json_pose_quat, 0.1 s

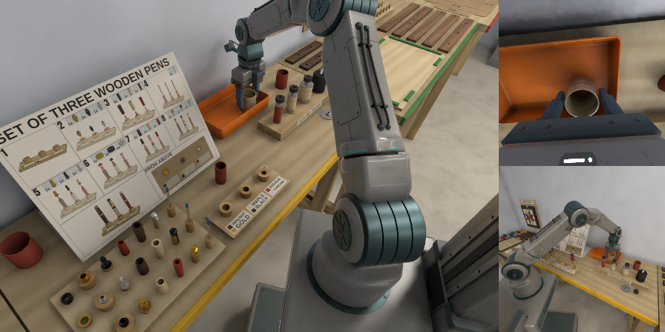R 392 -522 901, 0 0 -100, -44 -90 1, 66. Base. Camera 216 312 1495, 12 -67 -73, -97 -23 5
{"arm": {"position": [0.392, -0.522, 0.901], "rotation": [0.003, 0.974, -0.225, 0.000], "gripper": 0.066}, "base": [0.000, 0.000, 0.000]}

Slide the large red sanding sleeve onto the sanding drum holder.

{"arm": {"position": [0.393, -0.521, 0.921], "rotation": [0.003, 0.975, -0.224, 0.000]}}
